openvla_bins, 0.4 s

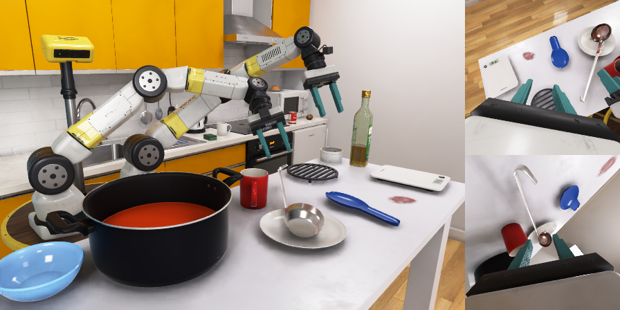R 134 -16 1006, 22 77 -60, 94 -33 -8, 50. L 321 -145 1101, 25 95 -21, -97 23 -12, 50. Camera 1408, 1 -96 -26

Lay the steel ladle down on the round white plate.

127 125 128 128 128 128 117 128 128 128 128 128 128 116
